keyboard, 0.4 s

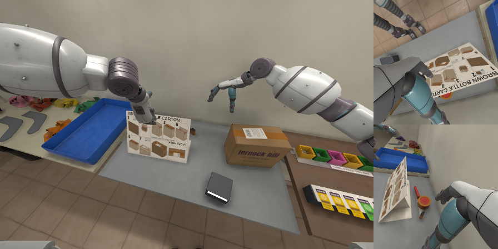R 193 424 573, -15 98 -15, -71 0 70, 119, tips 21 -14 152, 34 129 154, 9 130 155. L -170 380 472, 11 52 85, -7 -84 53, 85, tips 21 14 152, 21 -129 153, 9 -55 93. Base. Head 0 46. Camera 1533, 0 72 70, 100 0 0

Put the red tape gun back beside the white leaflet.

esc
